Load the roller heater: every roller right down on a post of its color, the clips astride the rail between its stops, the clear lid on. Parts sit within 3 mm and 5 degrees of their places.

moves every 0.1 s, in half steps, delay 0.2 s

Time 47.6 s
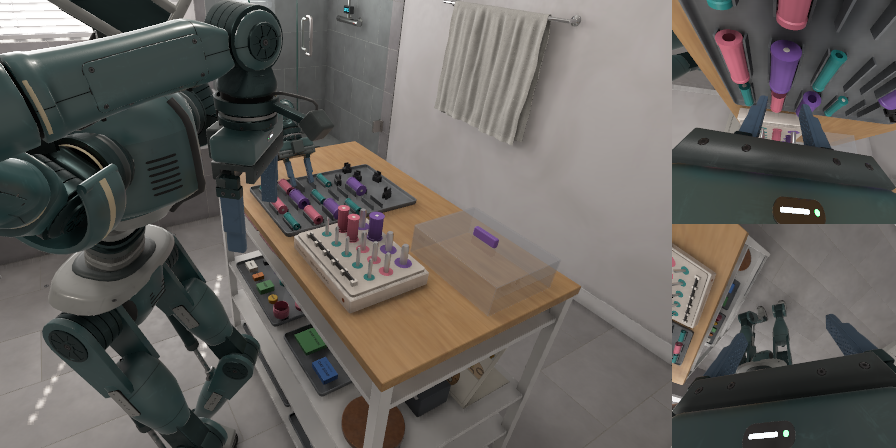C532 R479573365501600500482501402110e424533316 L483647537530581450589496546045e393600558

L491512511485496498500e494496499
Le499494502
hold
L500500500500500500500
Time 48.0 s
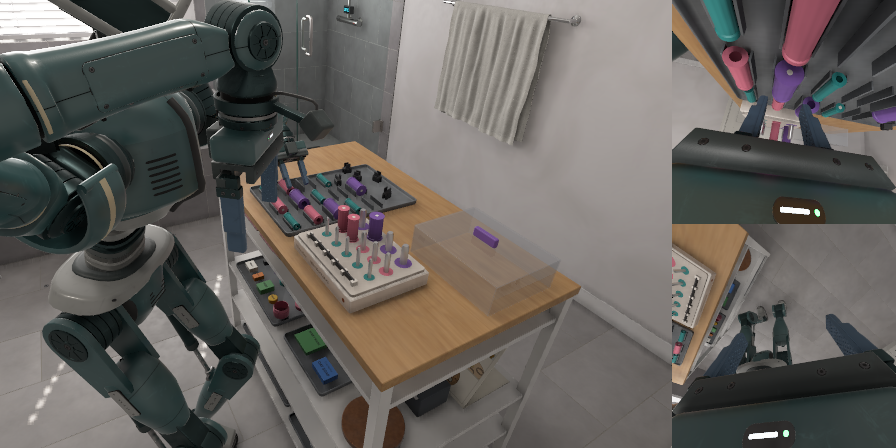C532 R479574365501600500482501402110e424533316 L480650541535571439587500550045e389600555

hold
hold
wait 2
L498514499e504492505
L496528500500502500496e506484509
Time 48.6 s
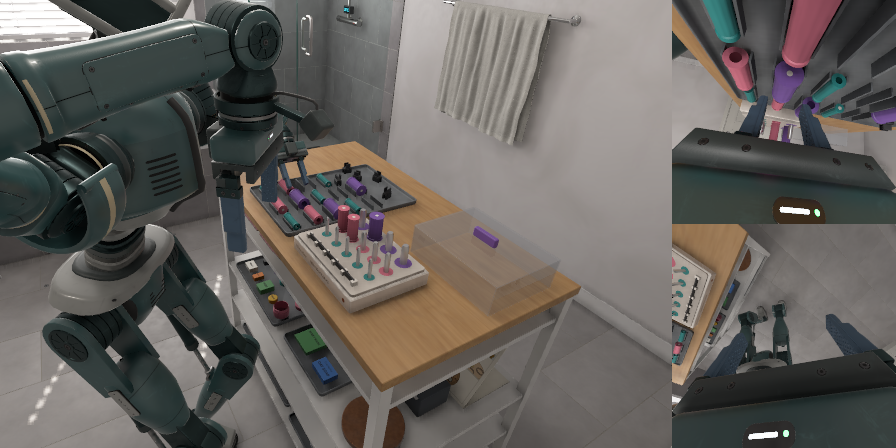C532 R479574365501600500482501402110e424533316 L480650541535571439587500550045e389600556

L496532500e507490507
L498528499
L500522500
L500516500
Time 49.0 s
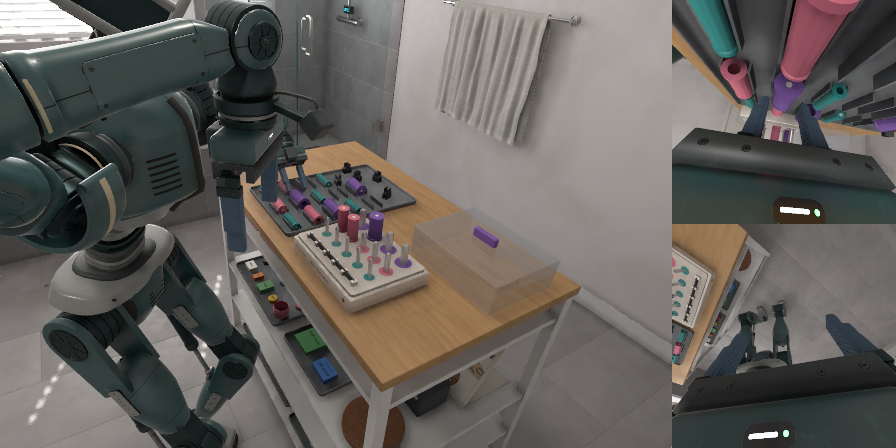C532 R479573365501600500482501402110e424533316 L480655541534571438587500549041e390598557

hold
hold
hold
L500504500499500502460
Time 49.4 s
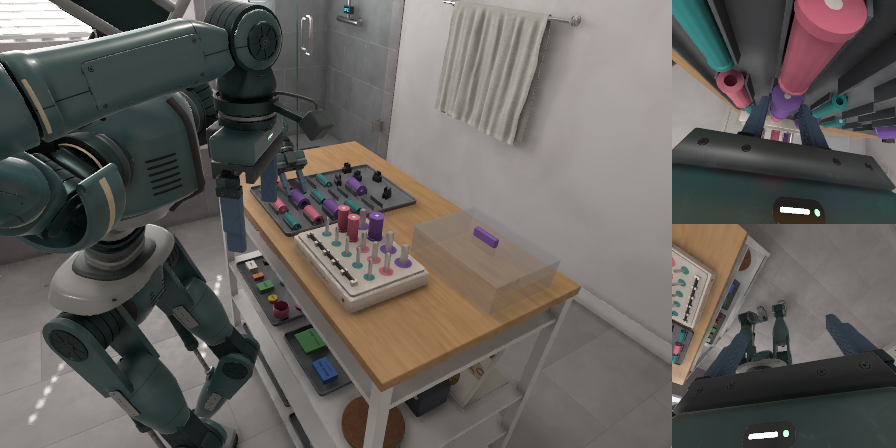C532 R479574365501600500482501402110e424533316 L480658541535571438587500549041e390599557

hold
hold
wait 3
L498492499
L498480499
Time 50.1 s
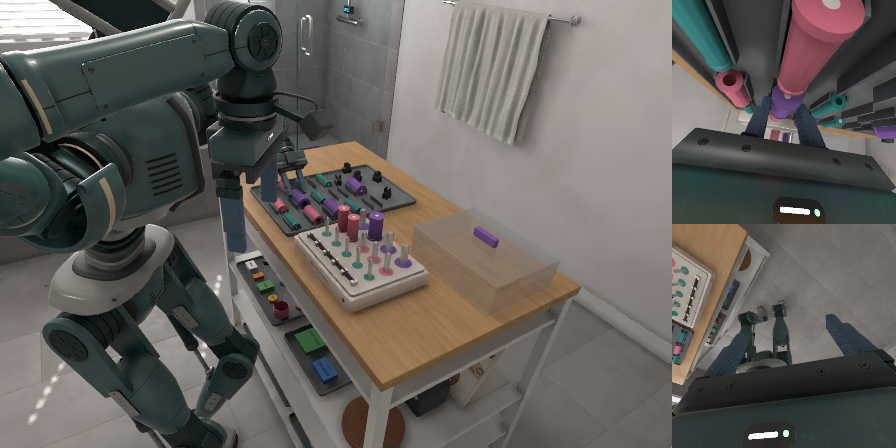C532 R479574365501600500482501402110e424533316 L480658541535570438587500549036e391599557

L501462498502500501500
L502448497503500499500
L505444492507502500500e496484502
L512448484511504502500
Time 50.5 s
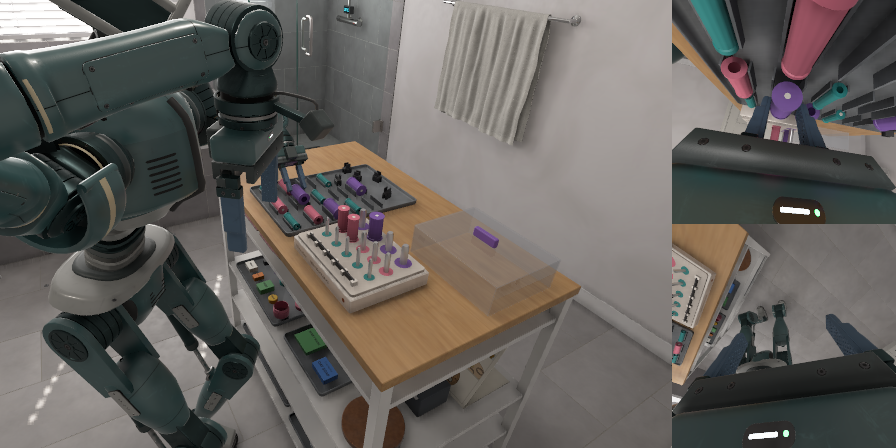C532 R479573365501600500482501402110e424533316 L480652541534571439587500549036e390597557

L518452476518506502500
L524452465522510502500
L530454455527512503500
L537456448531512503500e559472530
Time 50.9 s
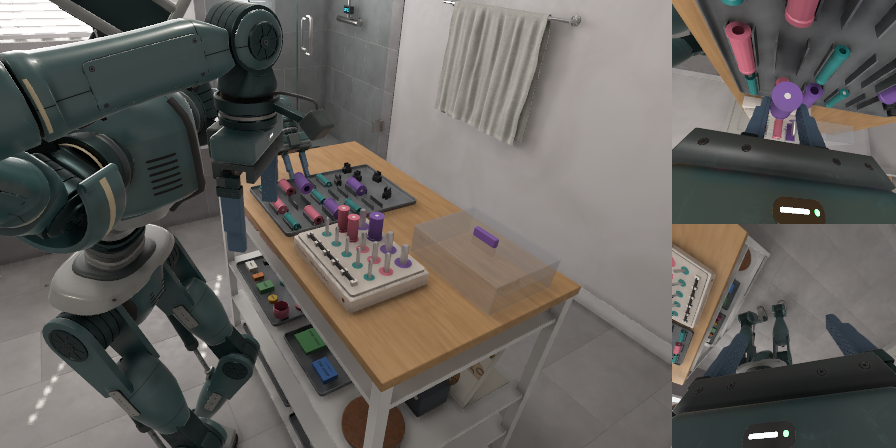C532 R479573365501600500482500402110e424533316 L483641537531578446589496546036e390592559

L544458441533512504500e580472534
L550458432531512503500e605470533
L554462425531512503500e627468528
L555466424531512503500
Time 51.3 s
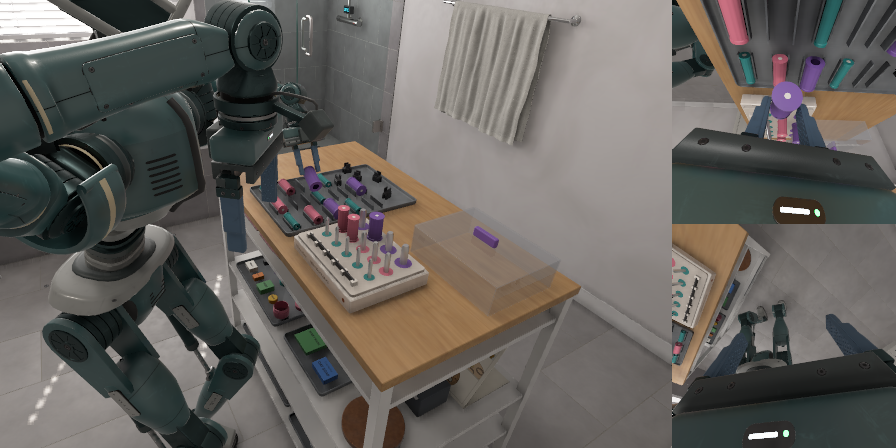C532 R479573365501600500482500402110e424533316 L491631524524590463593490535036e403585565

L554468421532512501500
L554472421532512501500
L554474421531512503500
L556478422531512503500
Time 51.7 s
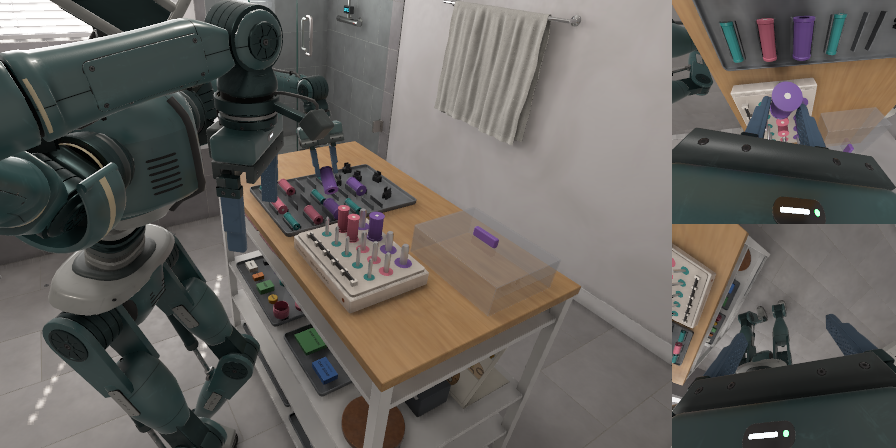C532 R479574365501600500482500402110e424533316 L503624507519597483596485523036e433577569

L556484422533512504500
L554488421533512504500
L554492421531512503500
L554496421531514503500e602464382
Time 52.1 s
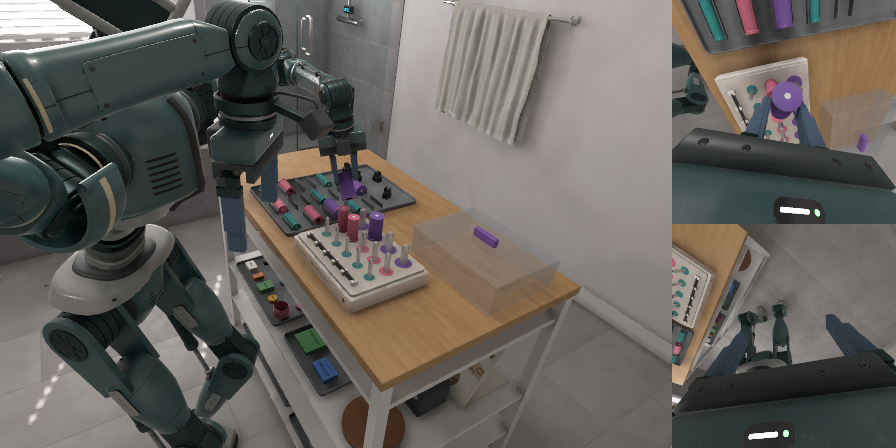C532 R479574365501600500482500402110e424533316 L514620491515599506598484511036e467568557

L556500419534514502500e591468370
L556500419534514502500
L553504420531512503500
L552506424531512503500
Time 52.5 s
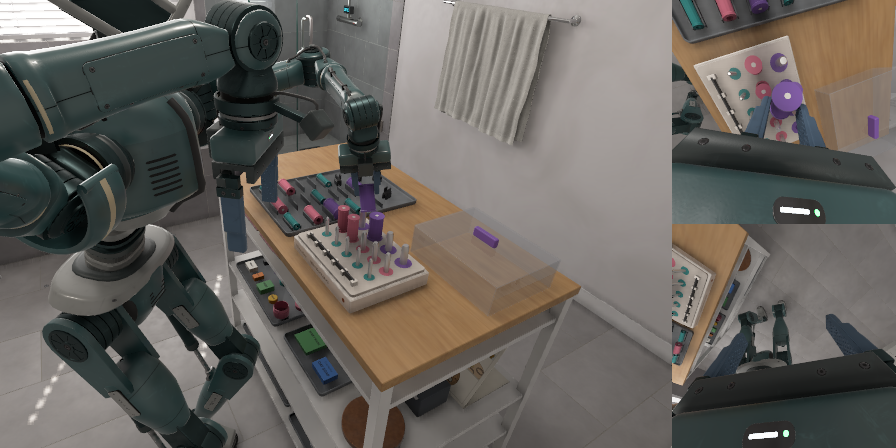C532 R479573365501600500482500402110e424533317 L526620473514595529599486497036e490561532

L550508428531514503500e531496364
L545508432531514503500e516490366
L539506442531514503500e504492373
L534506453531514503500e494498385
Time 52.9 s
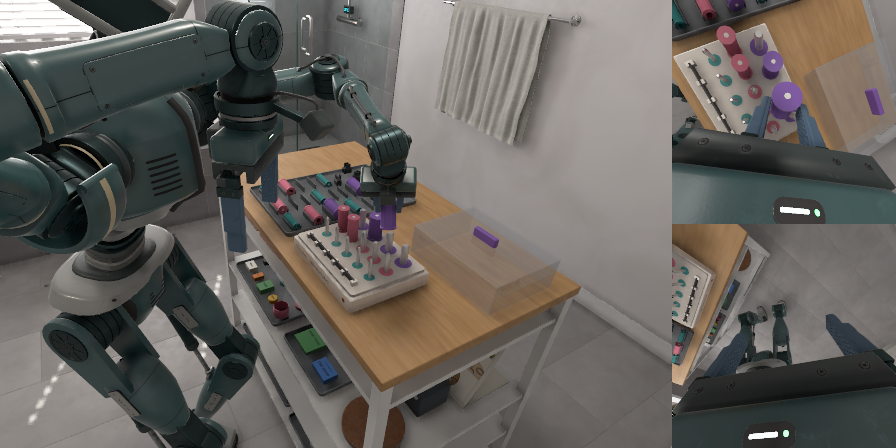C532 R479574365501600500482500402110e424533317 L537621457514586549599492486036e501561503

L528508463527512503500e491508402
L521506471521508501500
L513504480513506501500
L507504488507504500500
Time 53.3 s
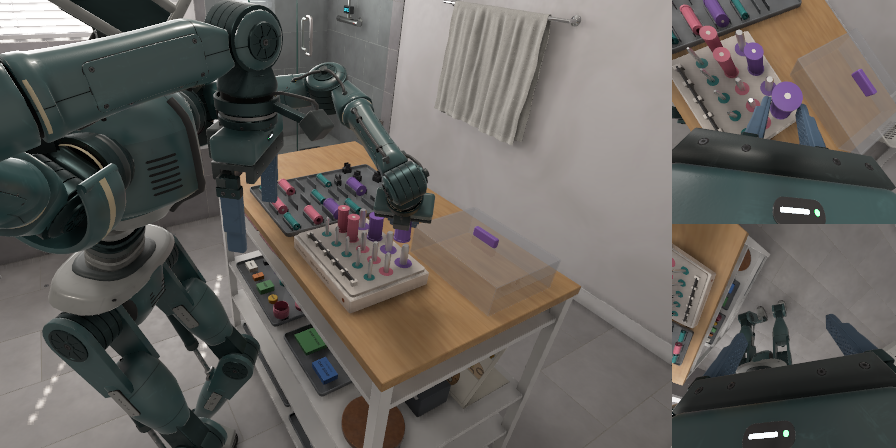C532 R479574365501600500482500402110e424533316 L544623447517573566597499476036e500562474

L505504496504502500500
hold
hold
L500498500
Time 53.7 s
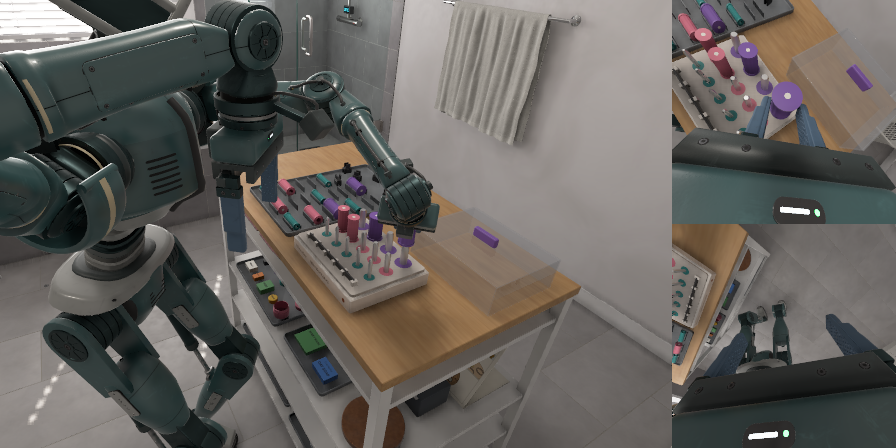C532 R479573365501600500482500402110e424533316 L545624445518571568597500474036e499563470

hold
hold
hold
L505510522497500501500
L509520541
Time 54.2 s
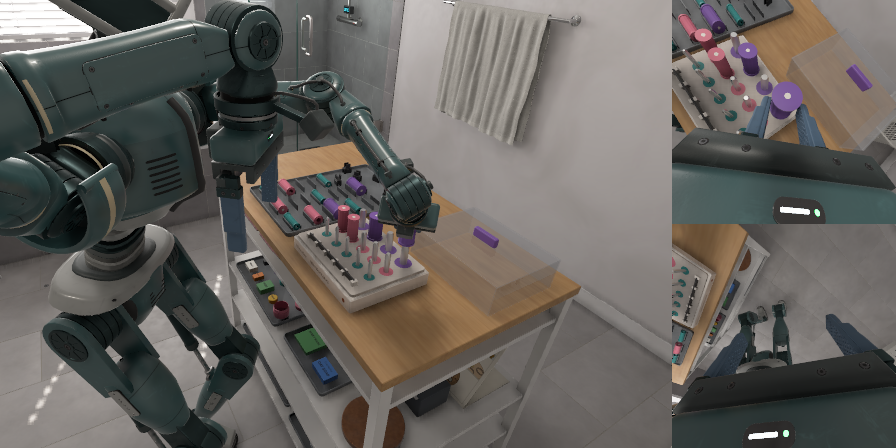C532 R479574365501600500482501402110e424533316 L546623445518571568597500474036e499563470

L510524537497498501500
L504524519
L501524506
L500528500
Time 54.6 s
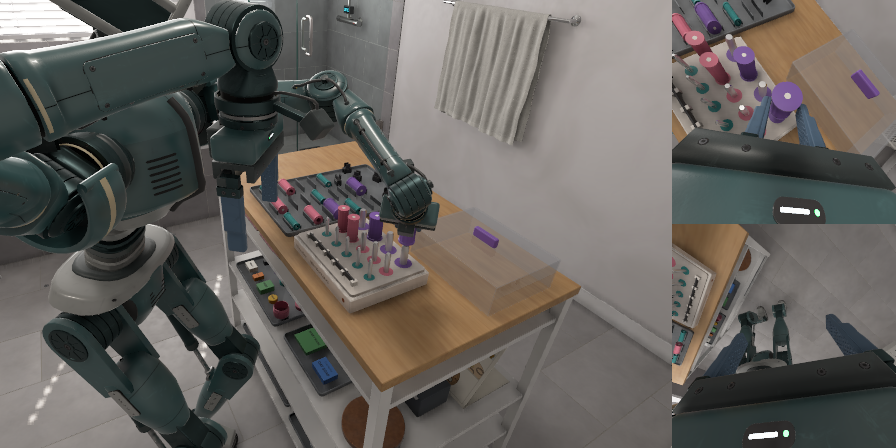C532 R479573365501600500482500402110e424533316 L547627452518572567597500475036e501564476

L499538497
L499548497
L500548500500502500500e499522490
L500542500
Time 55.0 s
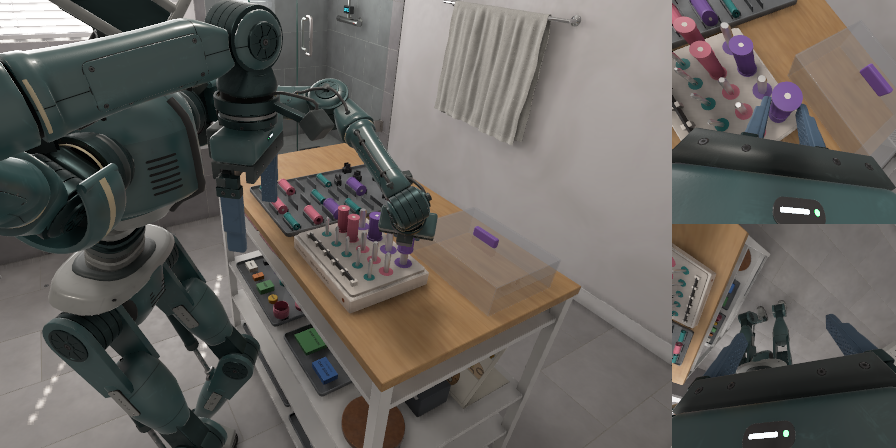C532 R479573365501600500482501402110e424533316 L547635452517572567597500475036e501568476

L498526499
L498516499
hold
hold
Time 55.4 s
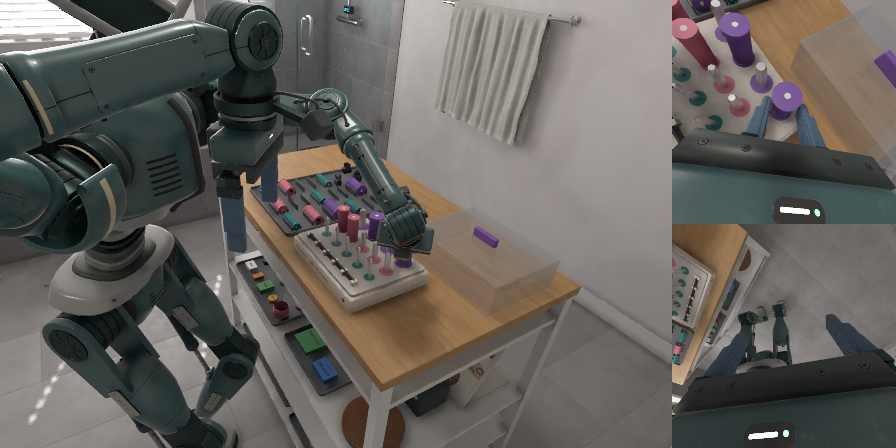C532 R479573365501600500482501402110e424533316 L547642452518572567597500474036e501573474

hold
L500500500499500502510
L500500500499500502509
L500500500
hold
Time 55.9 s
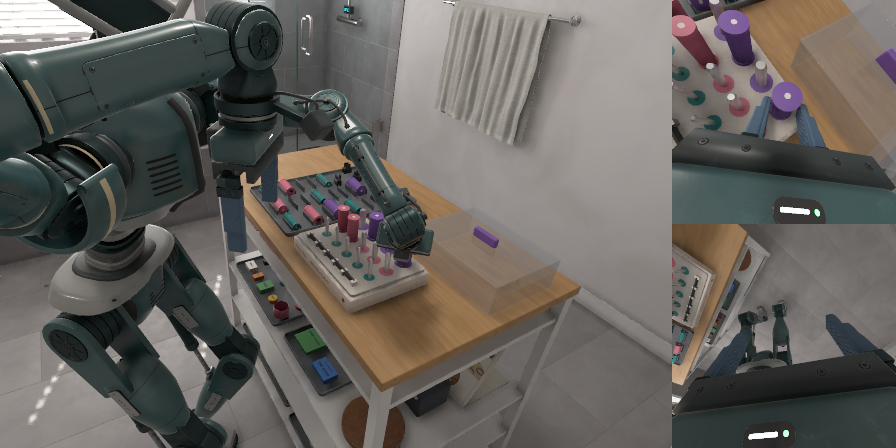C532 R479574365501600500482501402110e424533316 L547643452518572567597500474039e501573474

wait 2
L500486500
L500472500
L499460502
L496454507498498499500
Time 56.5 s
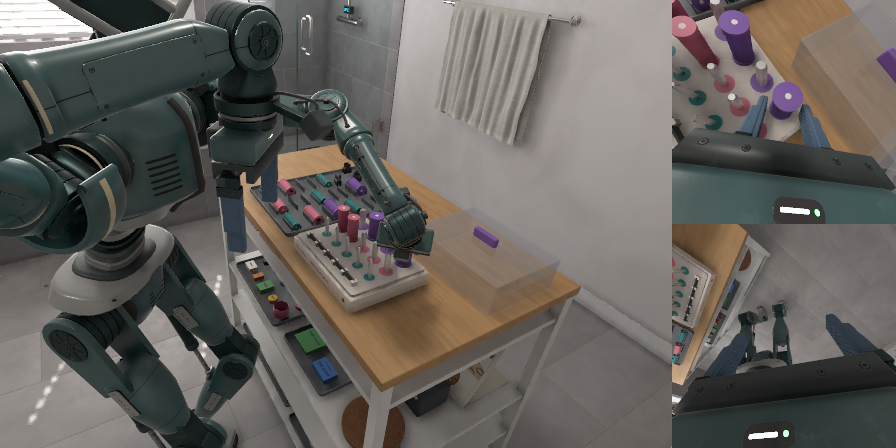C532 R479574365501600500482501402110e424533316 L547642452518572567597500474045e501573474

L489458517492496497500
L478468531487494499493
L465478549482492498500e501456588
L455484564476490497500
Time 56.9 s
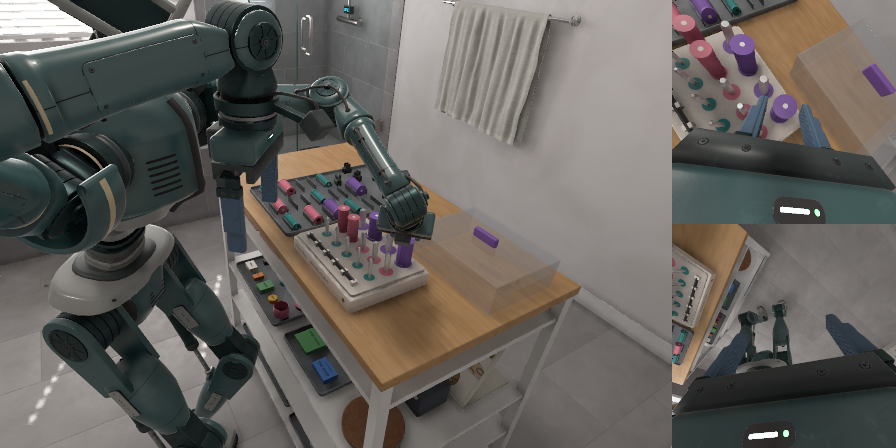C532 R479574365501600500482501402110e424533316 L546633453518574565597499475045e502566479

L448492576469488497500
L442498581466486498500
L438502584464486497500
L437506586464486497500e439498646
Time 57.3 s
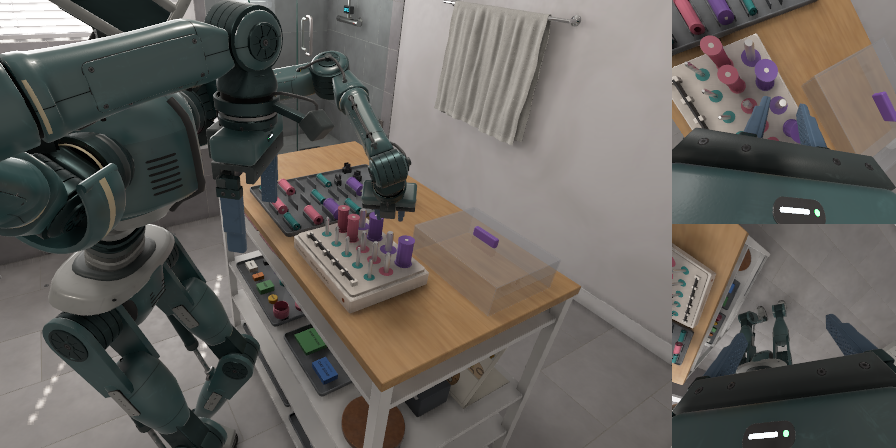C532 R479574365501600501482501402110e424533316 L537629466516584552598493483038e500558503

L437512586464486497500
L438516584466486498500
L439518587466486498500
L437520586464486497500
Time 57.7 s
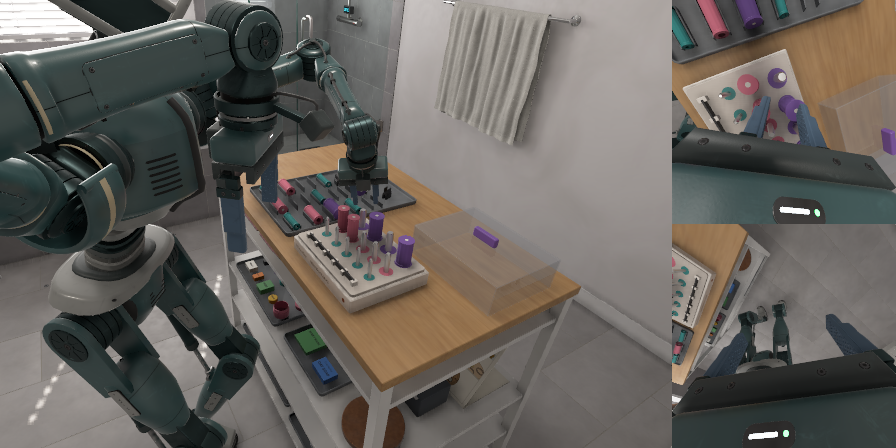C532 R479574365501600501482501402110e424533316 L524630484514594530599486495038e488558535

L438522584464486497500
L439524582466486498500
L438524584467486496500
L438524584467486496500
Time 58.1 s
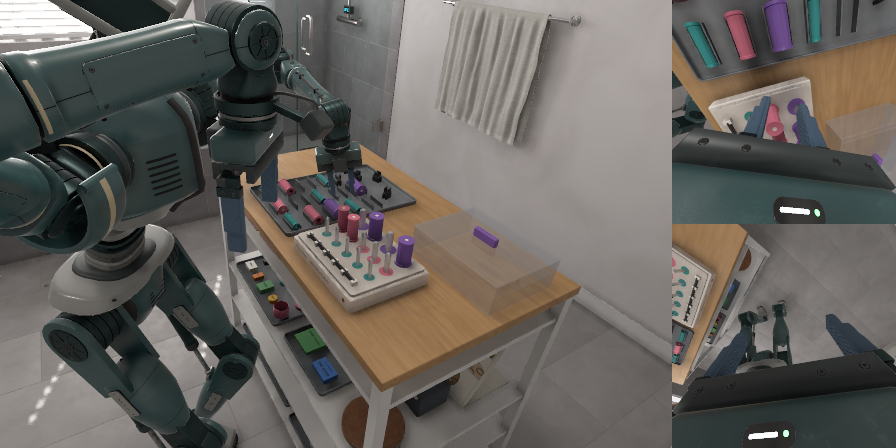C532 R479573365501600501482501402110e424533316 L510634503516599506598484509038e460569561

L437526586466486498500e321572506
L439528587466486498500e336568482
L438528584464486497500e359554466
L438526584464486497500e380542458
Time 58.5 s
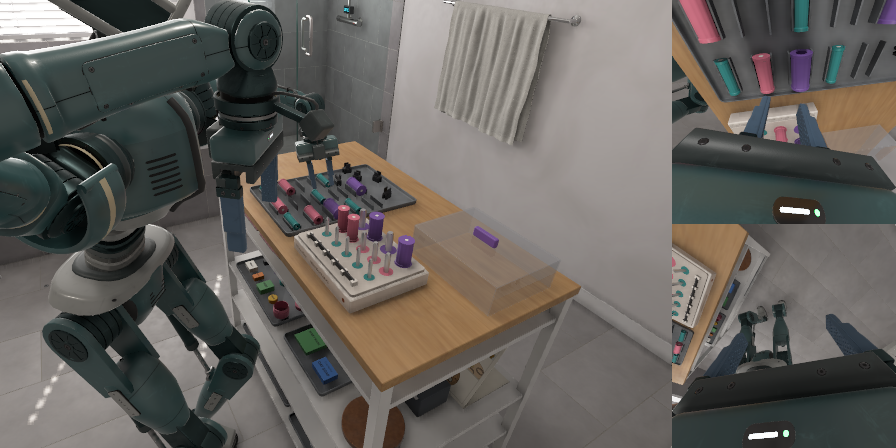C532 R479573365501600501482501402110e424533316 L497639521520596482596485523038e422584569

L437526586466486498500e403538455
L438524584466488498500e428532460
L441522583467488496500e449528465
L444520578469488497500e468526473
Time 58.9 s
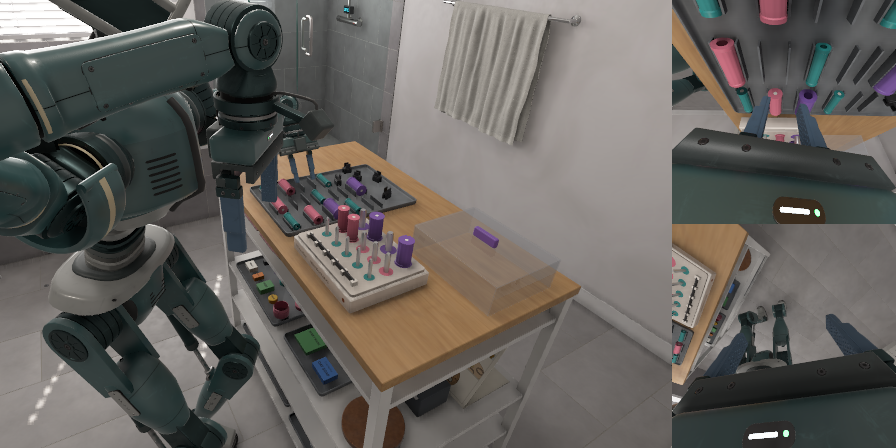C532 R479573365501600500482501402110e424533316 L484645539526588460592490537038e395595560

L451520566473490497500
L461518551478492498500
L472514537484494499500
L483510523491496499500
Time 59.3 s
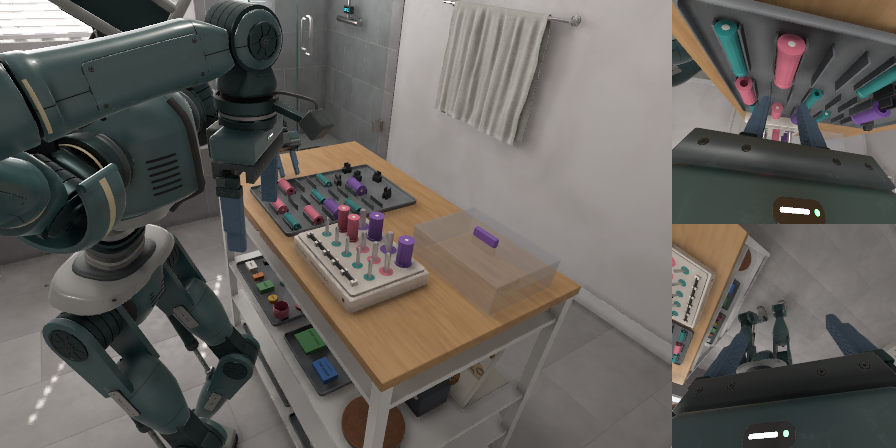C532 R479573365501600500482501402110e424533316 L472649556533576443589497546038e387600554

hold
hold
L500500500
hold
